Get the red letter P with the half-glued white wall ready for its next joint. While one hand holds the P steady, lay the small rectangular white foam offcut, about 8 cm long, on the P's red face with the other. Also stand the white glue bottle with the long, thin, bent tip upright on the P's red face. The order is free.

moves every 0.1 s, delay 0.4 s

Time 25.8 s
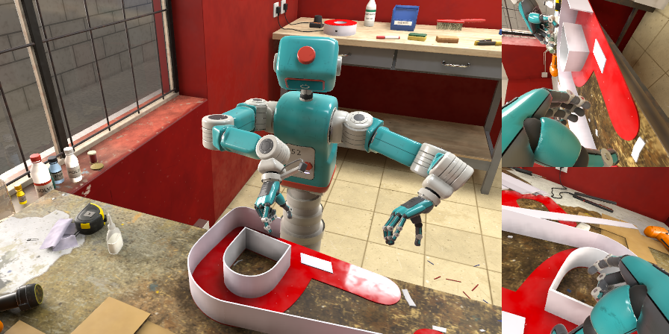C530 R509627420539582458433495426041t510497577i510565578m504529549r494527543l486526539e476605489 L574627409494588453600505496048t510498582i514439583m503440583r492439580l482439571e608616468

R451500517494516498500t500499501i500501501 L512491511
R450500518494516497500
R450500518494516497500t500498501i500501501
R451500518495517497500 L499500502
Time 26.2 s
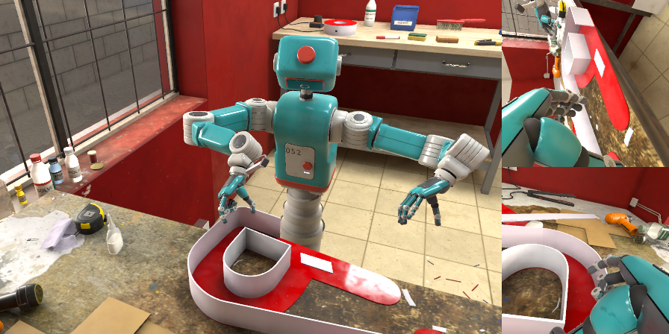C530 R488626427531576443417493445043t510495578i510567579m504529549r494527543l486526539e463607499 L583621416494588453600505496063t510507581i514432582m503432583r492431580l482434569e614613474

R451500517495517497500i500501501
R451499517494516497500i500501500
R452500517494516497500t500499500
R455501516494517497500
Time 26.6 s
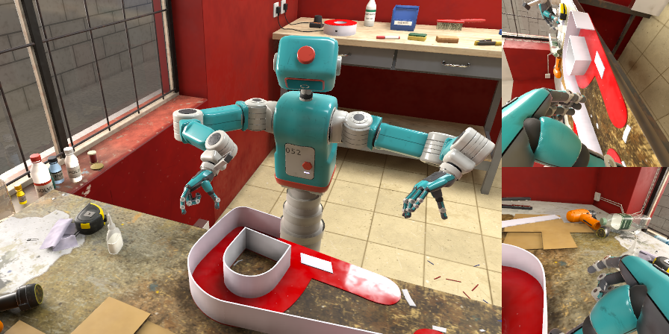C530 R467626433519570431406492467045t510494579i510568580m504529549r494527543l486526539e454609510 L585619418494588453600505496063t510508581i514431582m503430583r492430580l482432568e616612476

R456503516495516498500
R455506516496514498500
R459506514496511498500
R468506511497509498500
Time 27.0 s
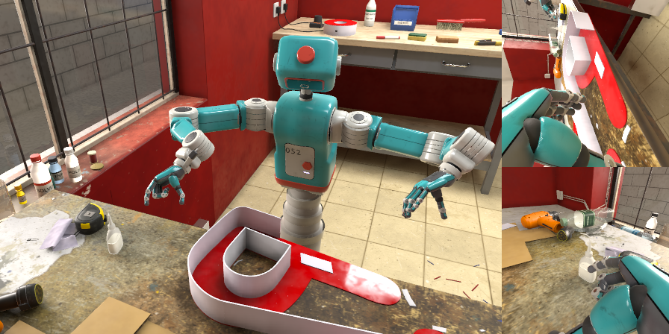C530 R446626440504563423401495491047t510493579i509569580m504529549r494527543l486526539e450611519 L585620418494588453600505496063t510508581i514431582m503430583r492430580l482432568e616612476

R480504508498506499500
R491502504499503500500
hold
hold
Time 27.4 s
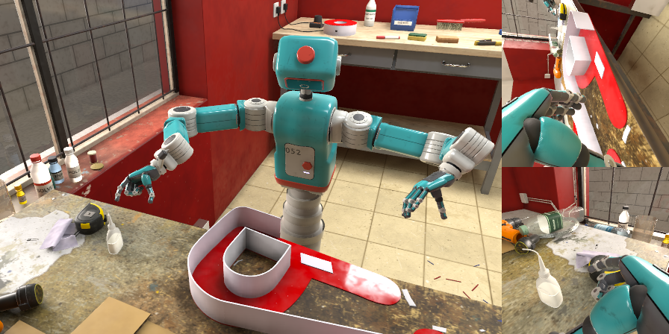C530 R428629445491559420401499510047t510492579i509569580m504529549r494527543l486526539e448613524 L585620418494588453600505496063t510508581i514431582m503430583r492430580l482432568e616612476

hold
hold
hold
L500499500
R500499501
